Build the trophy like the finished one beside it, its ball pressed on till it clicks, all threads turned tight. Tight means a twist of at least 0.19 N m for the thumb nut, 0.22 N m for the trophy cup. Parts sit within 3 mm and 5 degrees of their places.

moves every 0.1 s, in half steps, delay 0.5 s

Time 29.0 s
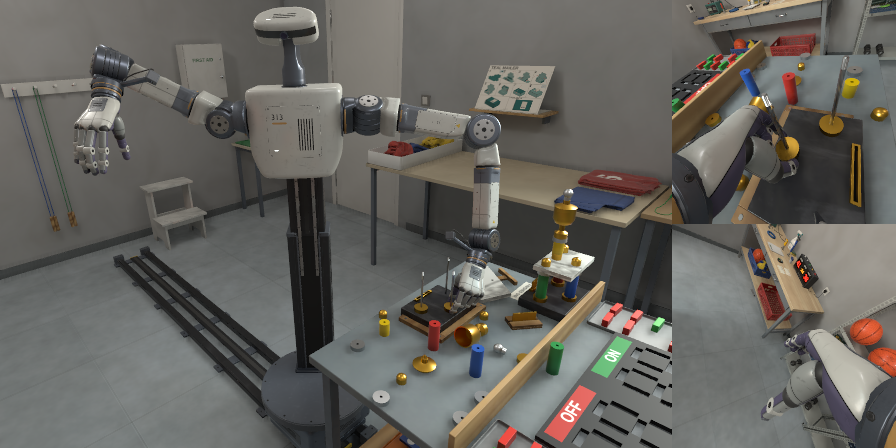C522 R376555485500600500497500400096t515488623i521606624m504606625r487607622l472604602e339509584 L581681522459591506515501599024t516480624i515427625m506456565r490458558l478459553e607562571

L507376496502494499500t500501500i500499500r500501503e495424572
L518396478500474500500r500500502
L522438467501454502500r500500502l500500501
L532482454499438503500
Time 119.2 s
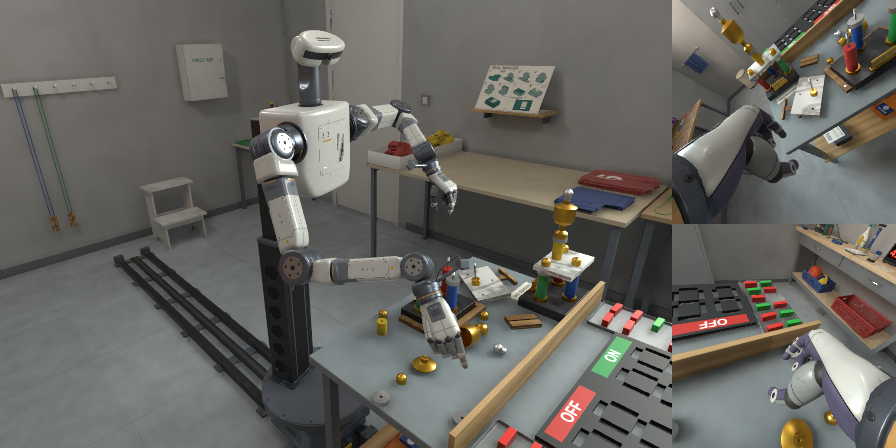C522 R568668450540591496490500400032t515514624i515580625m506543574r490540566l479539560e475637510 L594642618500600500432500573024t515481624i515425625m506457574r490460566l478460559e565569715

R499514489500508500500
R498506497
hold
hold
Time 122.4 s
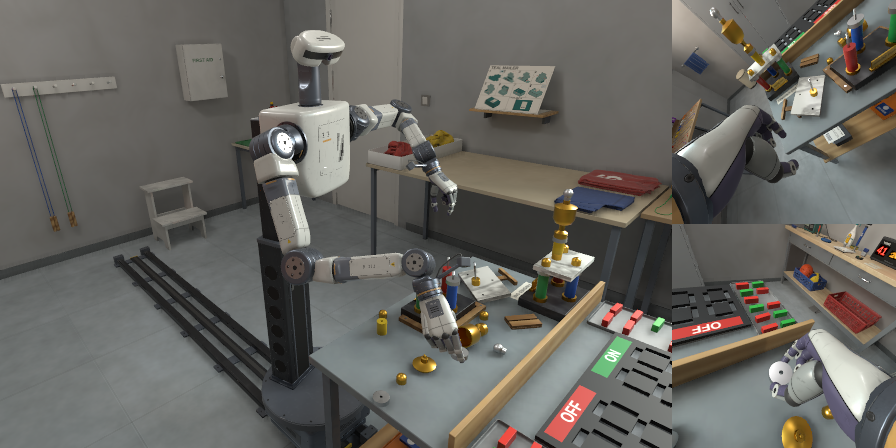C522 R567666453540591495489499401020t515522624i515570625m507544565r490541558l479541552e474638512 L594642618500600500432500574024t515481624i515425625m506457574r490460566l478460559e565569715

R524460615500440500500
R523460613503440501500
R523462613503440501500
R525462612502440499500e534482483
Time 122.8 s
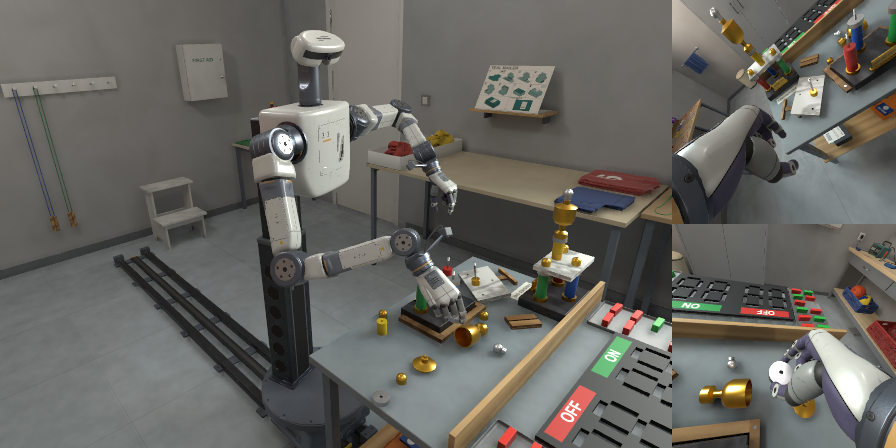C522 R571658478538592513532500405020t515522624i515570625m507545563r490542557l478542551e467640511 L594642618500600500432500573024t515481624i515425625m506457574r490460566l478460559e565569715

R525462617502440499500
R524468615500440500500
R523480609500444500500
R520494592503452501500
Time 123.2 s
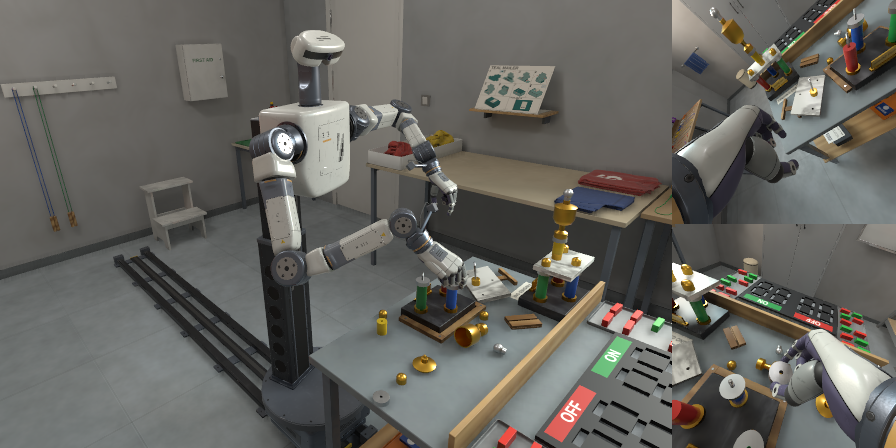C522 R576648506527592529573500432020t515522624i515570625m507545563r490542556l478542551e467638509 L594642618500600500432500573024t515481624i515425625m506457574r490460566l478460559e565569715

R516508569503464501500t502511498i502488497r500501499
R509522541502480499500t502513498i502487497
R503524517502492499500t502511498i502488497
R500514504t501507499i501493499
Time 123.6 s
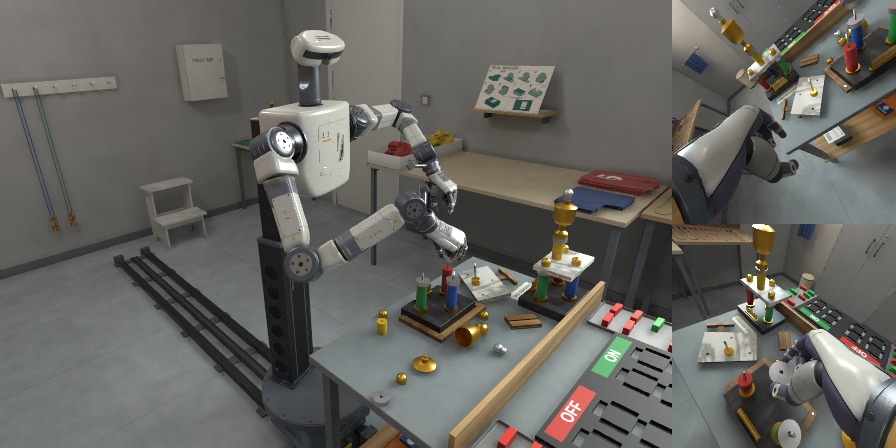C522 R580641531512592537595500469020t515522624i515570625m507545563r490542556l478542551e476635507 L594642618500600500432500573024t515481624i515425625m506457574r490460566l478460559e565569715

R500504500500500500500t501506499i501494499r500500501
Rt500506499m500500501l500500501
Rr500499502
R502506499m500500502l500499501
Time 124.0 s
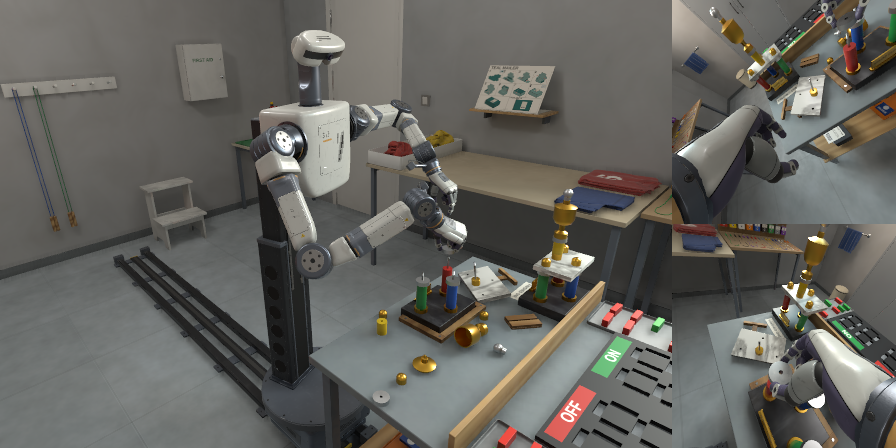C522 R582644544503592540600500491020t516522624i515570625m507545563r490543556l478542551e483634509 L594642618500600500432500573024t515481624i515425625m506457574r490460566l478460559e565569715

R503518498499500498500
R503532498
R502544499
R502546499
R500544500
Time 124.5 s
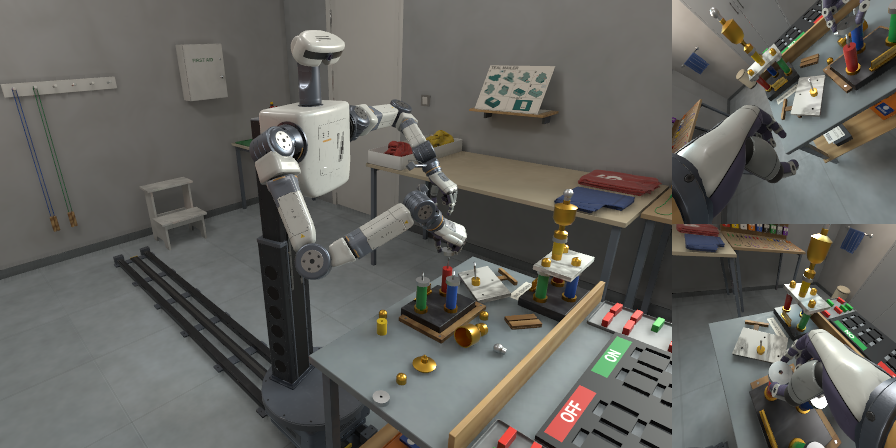C522 R582645544503592540600500492021t516522624i515570626m507545564r490543557l478542552e482634510 L594642618500600500432500573024t515481624i515425625m506457574r490460566l478460559e565569715

R500530500
R500512500
R500502500
hold
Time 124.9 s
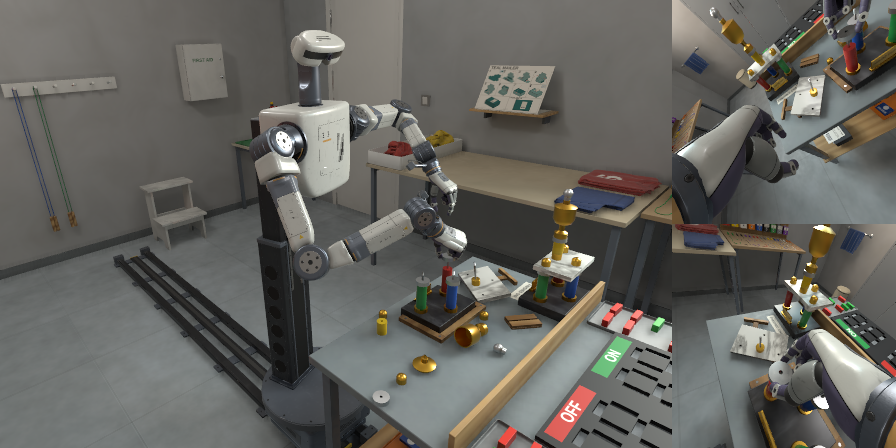C522 R583651544504592540600499492021t516522624i515570626m507545565r490542558l478541552e480636511 L594642618500600500432500573024t515481624i515425625m506457574r490460566l478460559e565569715

hold
Lt500501500i500499500
Lt500508501i501491501m500499511
Lt500519501i502481501m499490531
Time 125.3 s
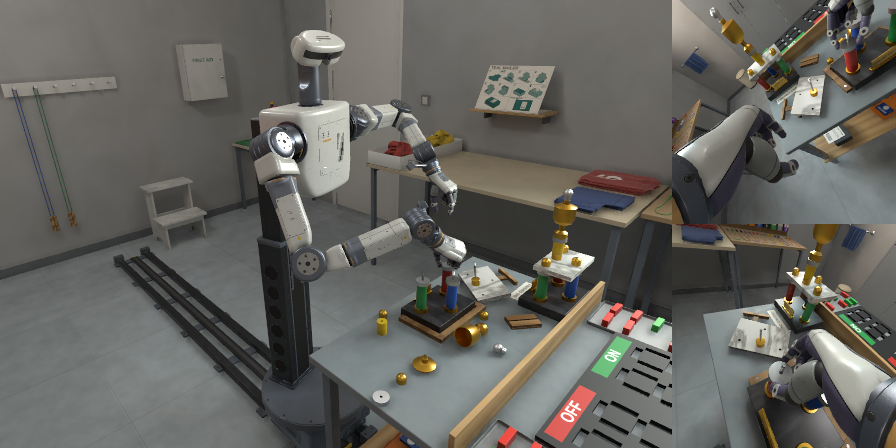C522 R583657544504592540600499492021t516522624i515570626m507545565r490542558l478541552e478637512 L594642618500600500432500573024t515481624i515425625m506457574r490460566l478460559e565569715

Lt500527499i505476500m499462547
Lt500524498i507481499m500441539
Li505487497m500452519
Li504494499m502469503
hold
Lm501494500
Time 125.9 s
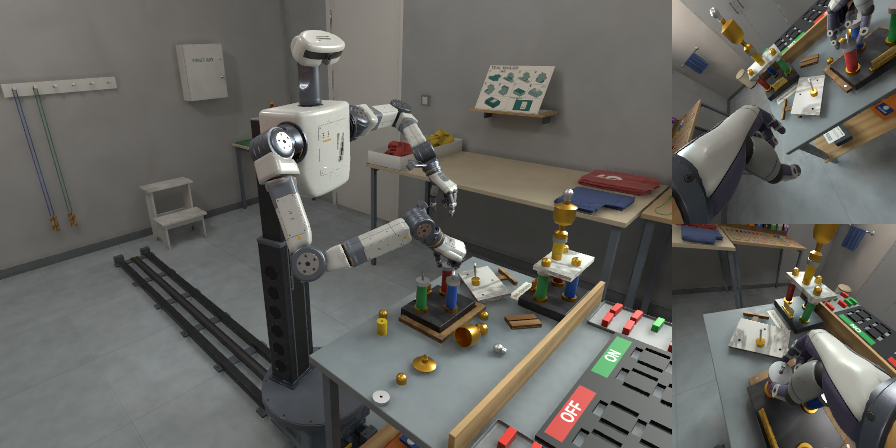C522 R583657544504592540600499492021t516522624i515570626m507545565r490542558l478541552e478637512 L594642618500600500432500573045t515493626i516412627m505454596r490460566l478460559e565569715

hold
hold
hold
hold
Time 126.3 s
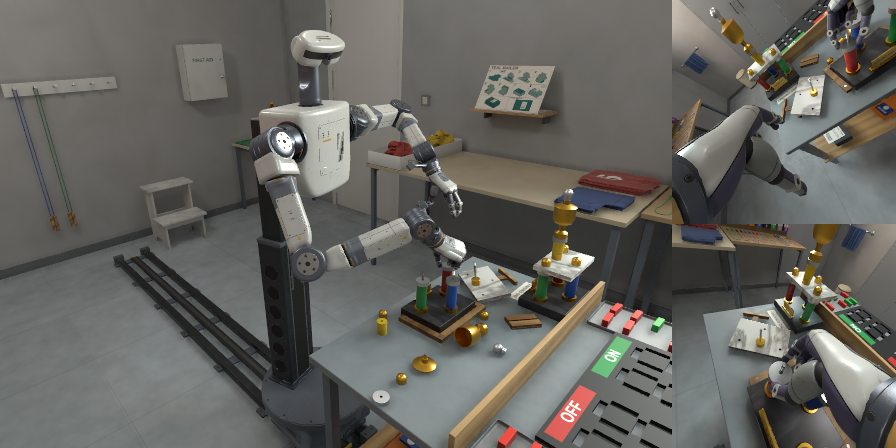C522 R583657544504592540600499492021t516522624i515570626m507545565r490542558l478541552e478637512 L594642618500600500432500573096t515511623i522397625m505400625r490460566l478460559e565569715

hold
hold
hold
Rt501506499
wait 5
Rt501506499i500494499 L503492482500504496500
Rt501503500i500497500 L509488460502510492500t500490501i500507501m500506500
Rt500499500i500501500 L519500432506516487500t500484501i500515501m500512500
R499498498t500497500i501502500 L524516408511520482500t500485501i500514501
R497482495t500495500i501504500 L528526392510524478500t500488500i500512500m500512500e571578402
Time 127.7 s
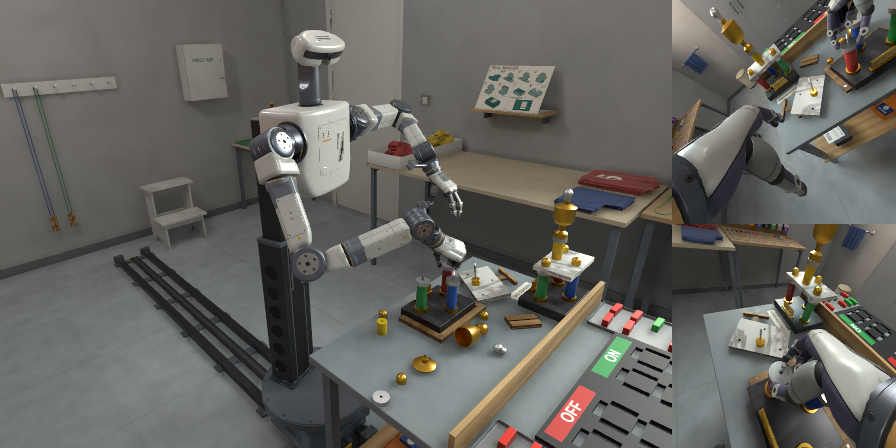C522 R583657544504592540600499492021t516521624i515570626m507545565r490542558l478541552e478637512 L594642618500600500432500573096t515512623i523395624m506394625r490460566l478460559e565569715

R487462489498502501500t499493500i500508500m500499503r500500502l500500502 L529532385511528475500t500487500i500511500m500512500
R464448472494504501500t500496500m500499505r500499504l500500503 L528540383513528474500t500486500i500511500m500512500
R440448456489504501500t499498500i499504500m500500506l500499503 L525548387512526477500t500494500i500511500m500512500
R421458442488506502500m500500506r500500504 L525558391510526478500t500497500i500505500m500507500
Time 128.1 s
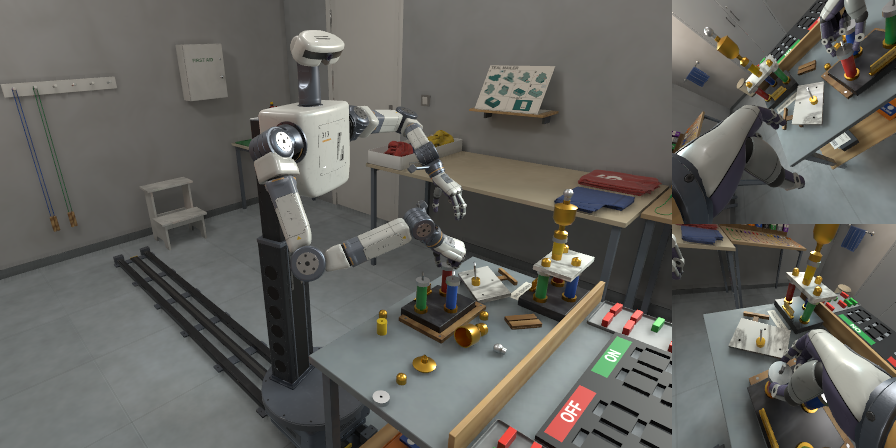C522 R583657544504592540600499492022t516520625i515571626m507545565r490542558l478541552e478637512 L597642608507600503439502579081t515500624i523406626m506402625r490460566l478460559e570575709

R410470436486508503500r500500503l500500502 L524568401509524479500t500498500i500504500m500505500
R406478432484508504500l501500502 L518580423506518483500m500504500
R406482432485508506500r500500502 L513586446505514488500t500499500i500502500m500502500
R407486434485508506500m500500501l500500502 L508572474t500494499i500504499m500505499r500500498l501500499e492528466
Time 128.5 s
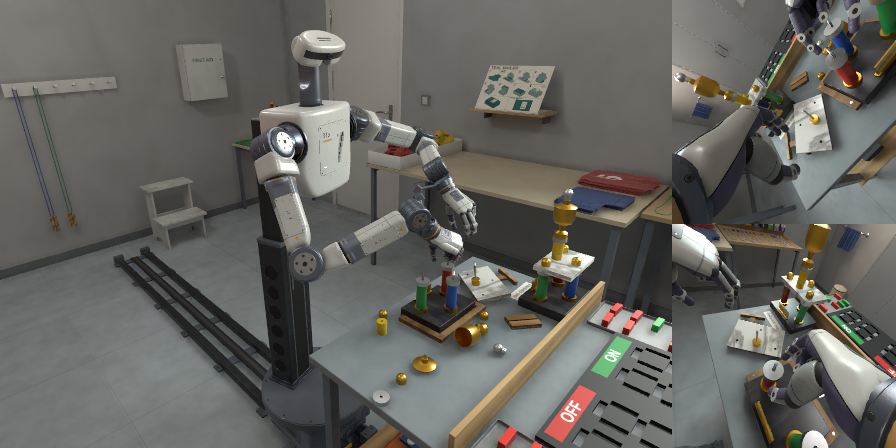C522 R579651541504593538600499490031t515515625i515578626m507544568r490542560l478541554e477636509 L603648587523597508454503589056t515487624i523418626m506415625r490460566l478460559e584592687

R406486432484508504500r500499501l500500502 L502554492501504497500t500499500i501500500m500501500r499500500l501500500
R405486430484508504500r500499501 L500528500i500499500r500500501
R405488430484508504500l501499501 Lr500500501
R406490432484508504500
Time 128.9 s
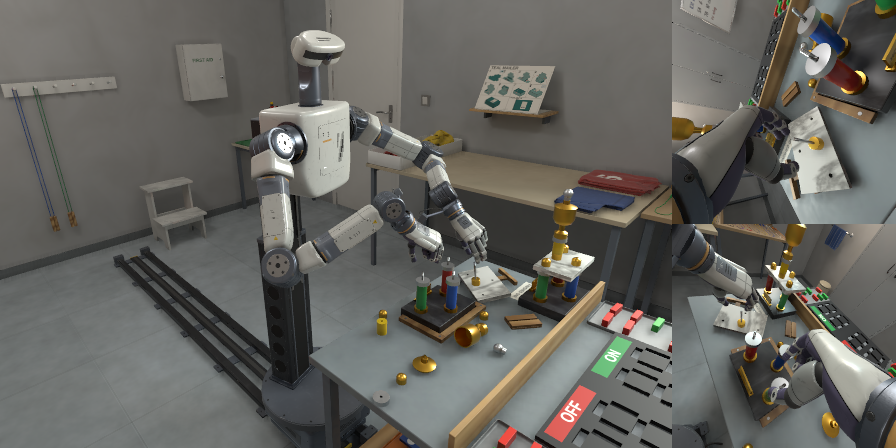C522 R559643525504596526599500484032t515514625i515579626m507544573r490541564l478540557e462633499 L609664565539592510471502596044t515483624i523424626m506424626r490460566l478460559e588603666

R407492431484508504500
R417498439486508503500e400426495
R428504447488506502500e416436506
R450512464490504503500e441458510
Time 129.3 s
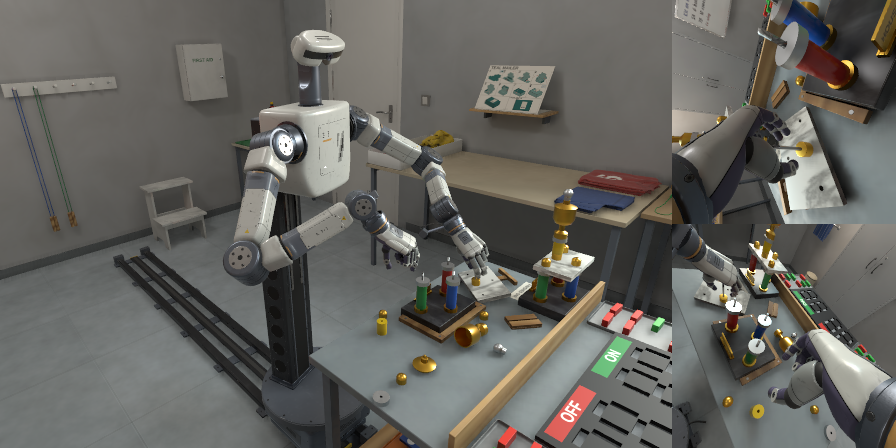C522 R539640510503599515597501478032t515514625i515579626m507544574r490540565l478540559e441624491 L610673562541591510473501596041t515481624i524425625m506425625r490460566l479461559e586608661

R469518478
R487514489
hold
hold
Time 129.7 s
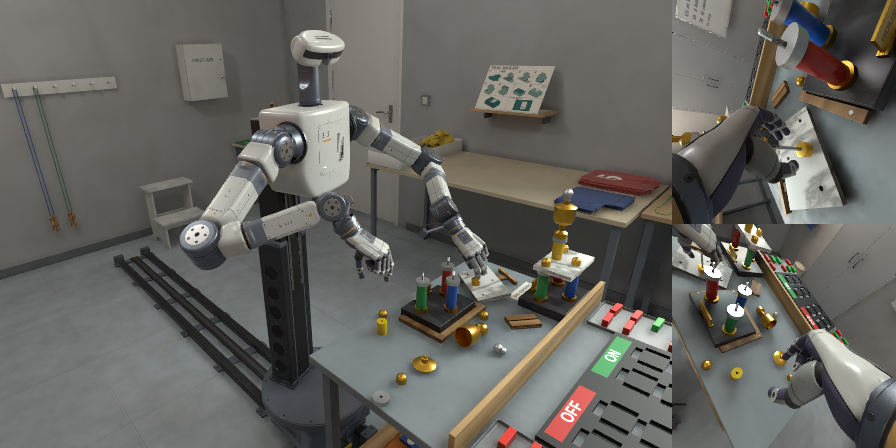C522 R520639496501600503596500472032t515514625i515579626m507544574r490540566l479539559e418609488 L610673562541591510473501596041t515482624i523425625m506425625r490460566l479461559e586608661

hold
hold
R500502500
hold
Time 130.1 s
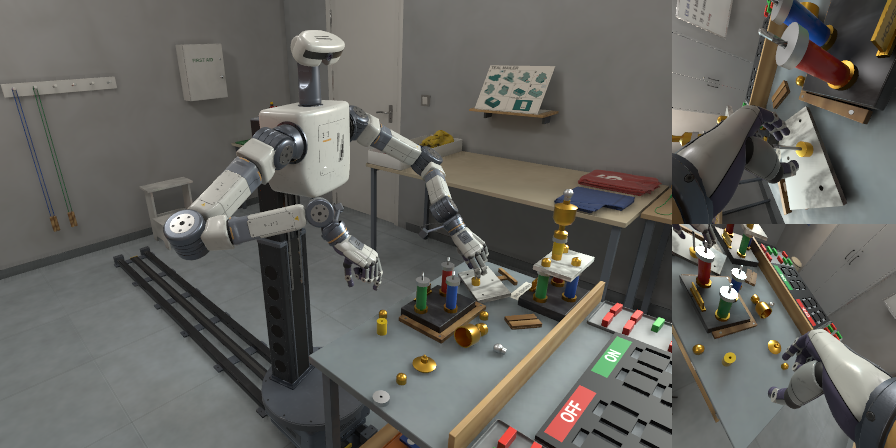C522 R514641491500600500596500471032t515514625i515579626m507544574r490540566l479539559e409603490 L610673562541591510473501596041t515482624i523425625m506425625r490460566l479461559e586608661

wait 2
L503520501
R501500502 L507540500
L507546500
L506538499t500495500i500505500m500505500
L503524501
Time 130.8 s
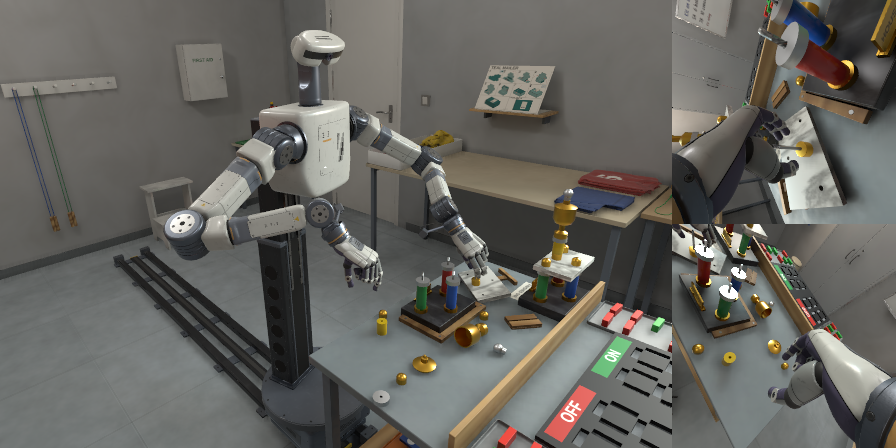C522 R514642491500600500596500471032t515514625i515579626m507544574r490540566l479539559e409603490 L610673562541591510473501596041t515482624i523425625m506425625r490460566l479461559e586608661

L501512502t500495500i500505500m500505500
L500504500t500495500i500505500m500505500
Lt500496500i500505500m500505500
Lt500496500i500505500m500505500
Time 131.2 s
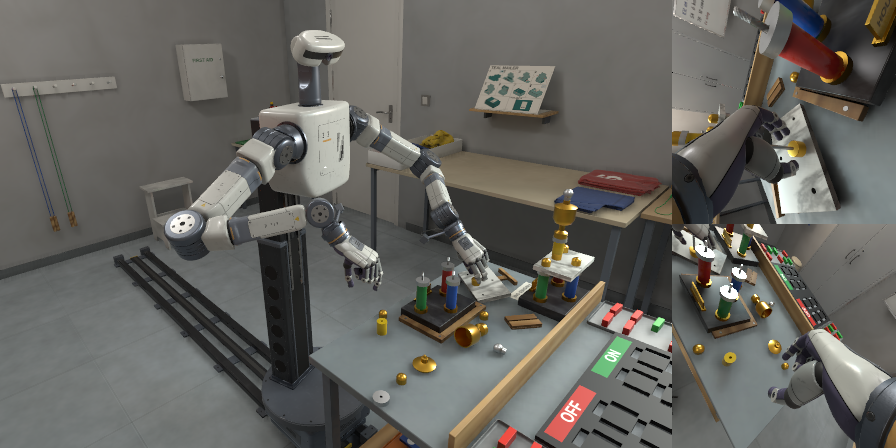C522 R514642491500600500596500471032t515514625i515579626m507544574r490540566l479539559e409603490 L611680562541591510473501596041t515482624i523425625m506425625r490460566l479461559e585611660

Lt500501500i500505500m500506500
Li500505500m500505500
Li500505500m500506500
Lt501492498i500503499m500503498
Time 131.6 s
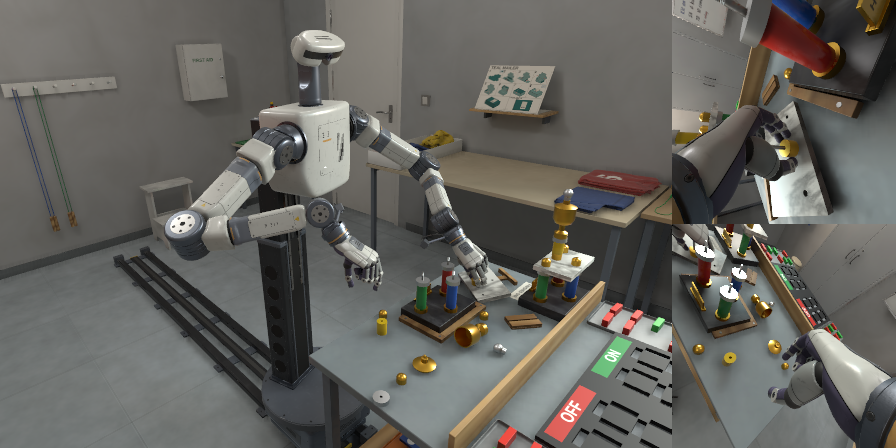C522 R514642491500600500596500471032t515514625i515579626m507544574r490540566l479539559e409603490 L611683562541591510473501596030t515476624i523430625m506431626r490460566l479461559e584612660

Lt502478494i499509497m500508496r500500497l500500498
Lt503466487i498514494m499513492
Lt504465486i497516493m499516492r500500497l501500497
L500498500i497518493r500500497
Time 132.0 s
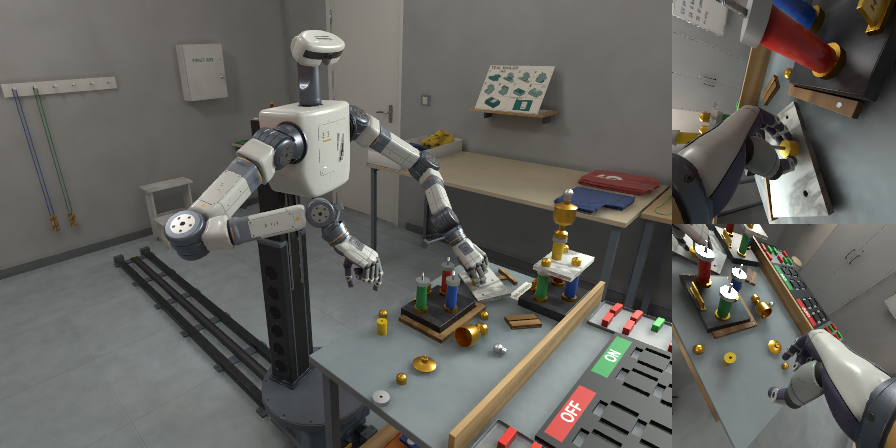C522 R514642491500600500596500471032t515514625i515579626m507544574r490540566l479539559e409603490 L611683562541591510473501596024t515476625i523436626m506437626r490460566l479461559e584612660

L500484500r500500497l501499498
L500468500r500500497l500500498
L501458497r500500497l500500498
L499460498
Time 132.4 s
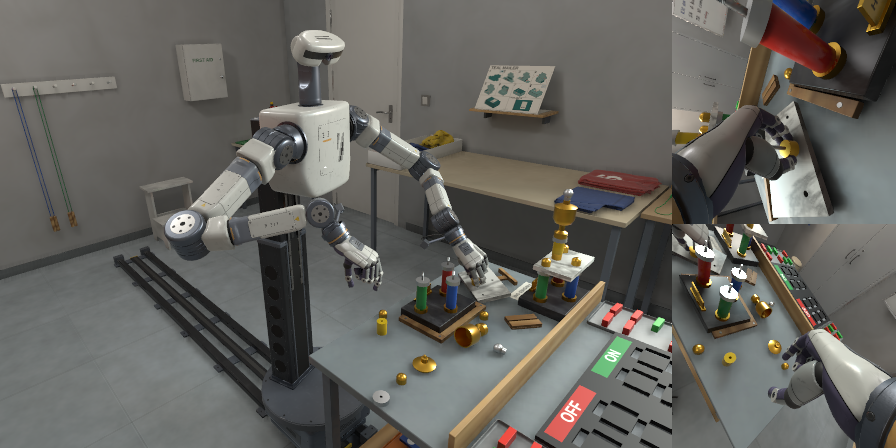C522 R514642491500600500596500471032t515514625i515579626m507544574r490540566l479539559e409603490 L612683562541591510473501596020t515473624i524437625m506439625r490460565l479460558e584612660

L499474498t502467487r500499497l500499498
L497484499
hold
Lt501468487m500517492r500499498l500499498
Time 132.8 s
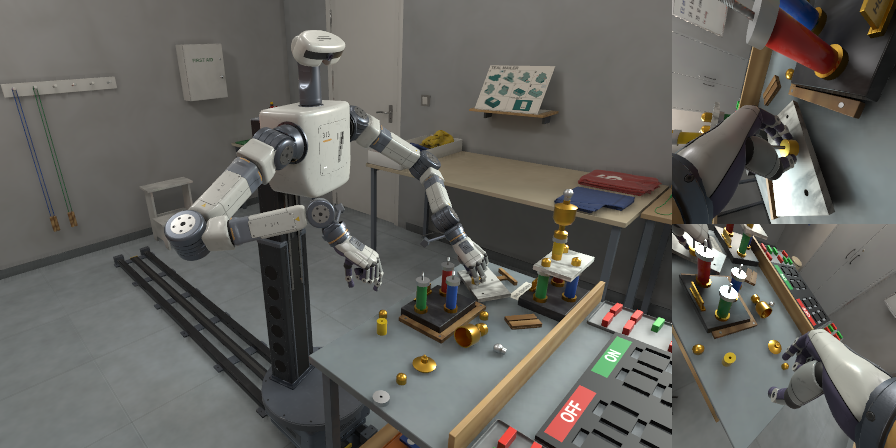C522 R514642491500600500596500471032t515514625i515579626m507544574r490540566l479539559e409603490 L612681563541591510473501596019t516472624i524437625m506439625r490460561l479460555e585611660

hold
hold
L497494499
Lm497517491r499499499
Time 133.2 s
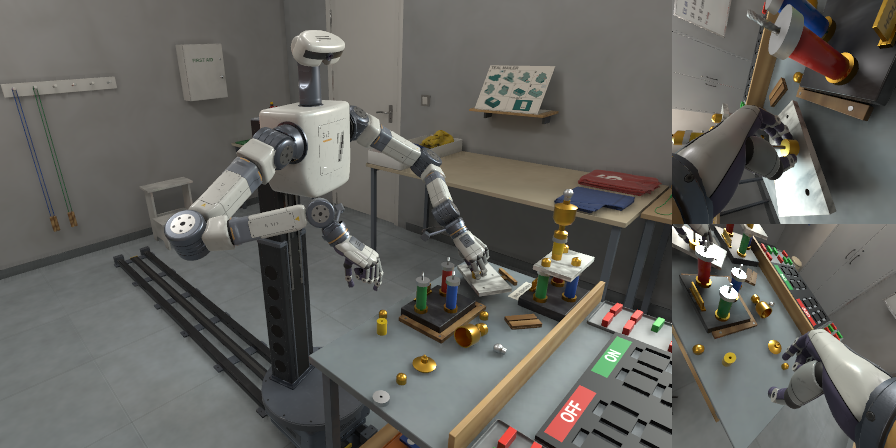C522 R514642491500600500596500471032t515514625i515579626m507544574r490540566l479539559e409603490 L612676563541591510473501596019t516471624i524436625m506439625r490460558l479459553e586609661

L497494499
L497494499
hold
hold
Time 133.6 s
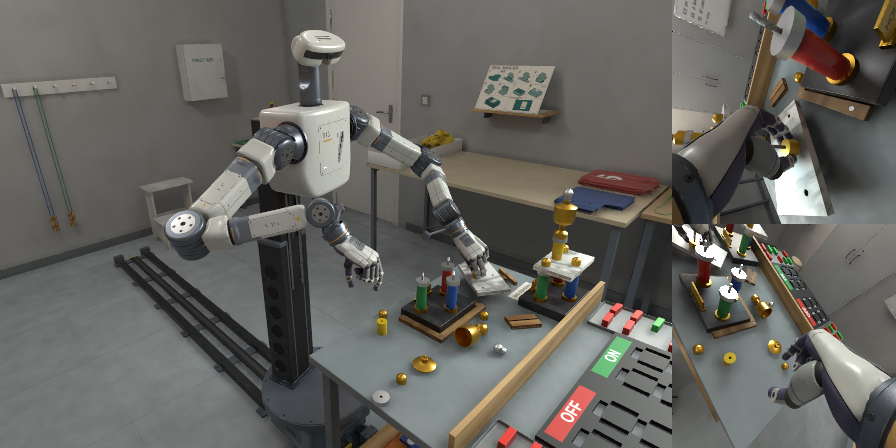C522 R514642491500600500596500471032t515514625i515579626m507544574r490540566l479539559e409603490 L612676562540591510473501596019t516472624i524436625m508438626r490459557l478458551e586609661

L497476499e507488500
L497456499e513478502
L496432498e516470504
L491420496502504499500e517466506
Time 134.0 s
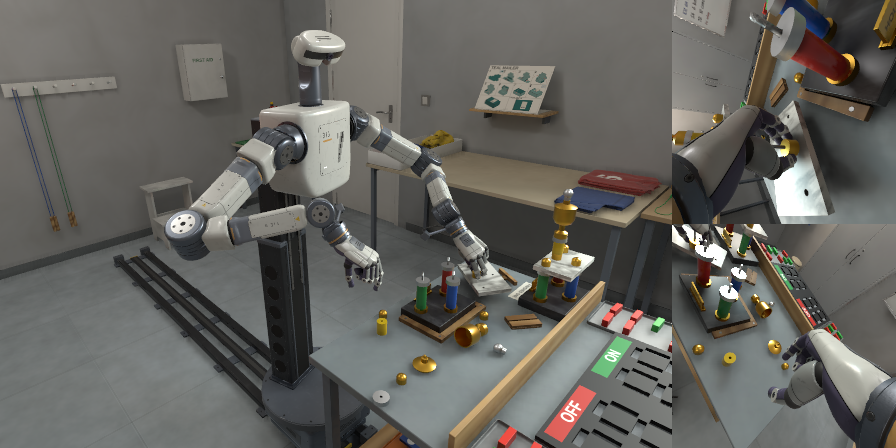C522 R514642491500600500596500471032t515514625i515579626m507544574r490540566l479539559e409603490 L612676562541591510473501596019t516471624i524436625m505439625r490458556l478458551e586609661

L482402489500510500500e521458504
L471394482500518500500e522452501
L456398472501528502500e521452493
L440410460499538503500e521456484
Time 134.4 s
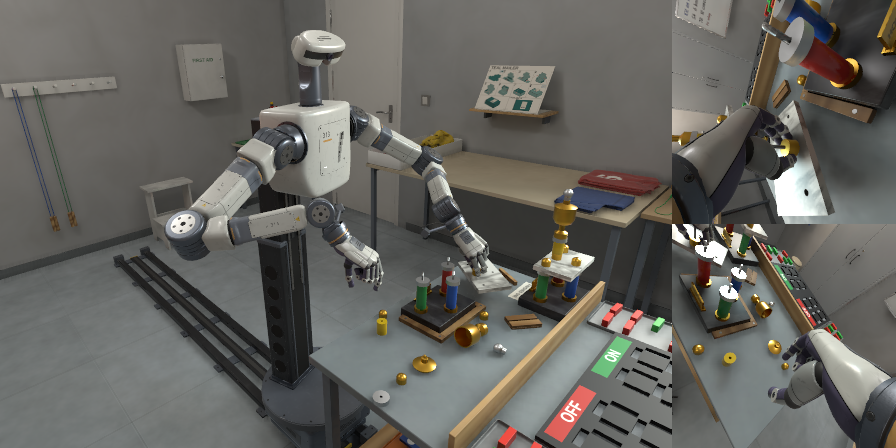C522 R514642491500600500596500471032t515514625i515579626m507544574r490540566l479539559e409603490 L611673562540591510473501596019t516471624i524436625m505439625r490458556l478458551e587607661

L429436453500546504500e518466478
L427458449500550504500e513474467
L424474447500550504500t500468487r500499499e510482462
L425484449499550505500e508486454
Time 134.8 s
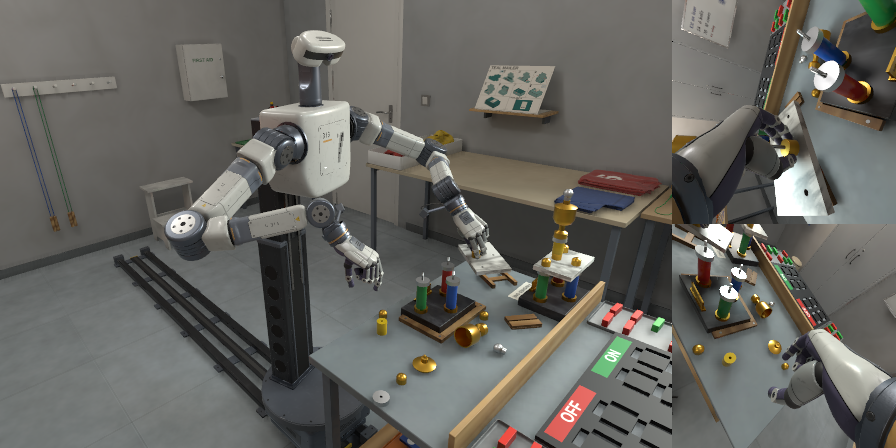C522 R514642491500600500596500471032t515514625i515579626m507544574r490540566l479539559e409603490 L608653560541591507480501598019t516471624i524436625m505439625r490458556l478458551e591599662

L428490451499548505500e507488457
L435492454498544504500e504490451
L443494461499538503500
L454498468499532503500
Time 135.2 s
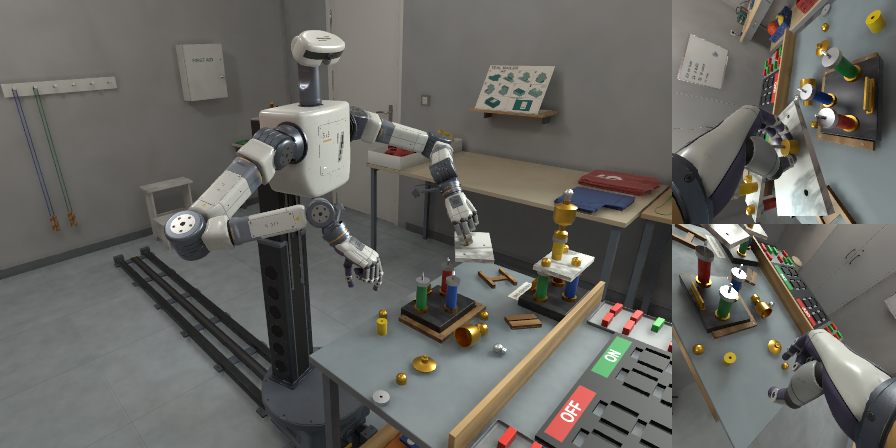C522 R514642491500600500596500471032t515514625i515579626m507544574r490540566l479539559e409603490 L594639550538592495512501599019t516471624i524436625m505439625r490458556l478458551e595591657

R498500501 L467502478499522503500
L479506487498514501500
hold
hold
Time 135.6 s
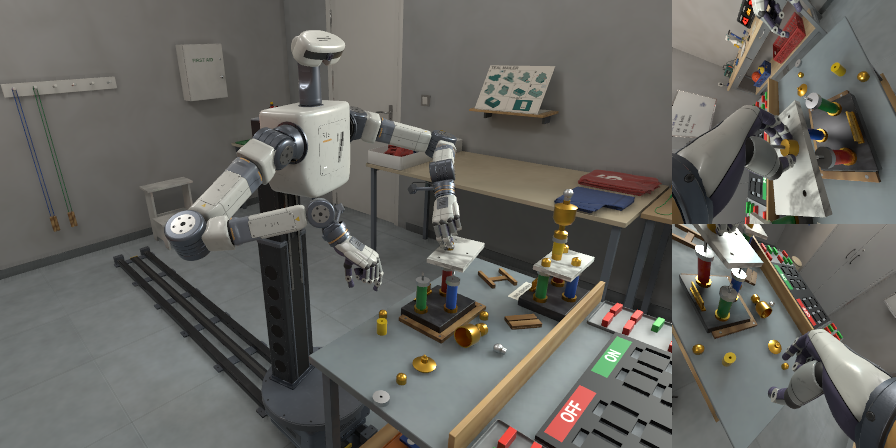C522 R514642491500600500596500471032t515514625i515579626m507544574r490540566l479539559e409603490 L579638539530594482546502589019t515471624i524437625m505439625r490458556l478458551e596589647

L498494501
hold
L497496499497500499500
L498502501496498500500
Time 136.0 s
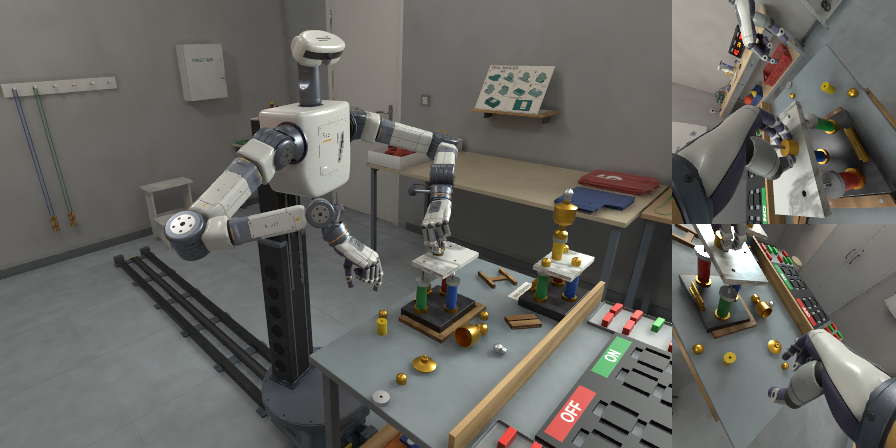C522 R514642491500600500596500471032t515514625i515579626m507544574r490540566l479539559e409603490 L572639533525594477561503579018t514471624i524437625m505439625r490457556l478458551e596589641

L499508503495496499500
L498510504495496499500
L497508502495498499500
L498502501496498500500
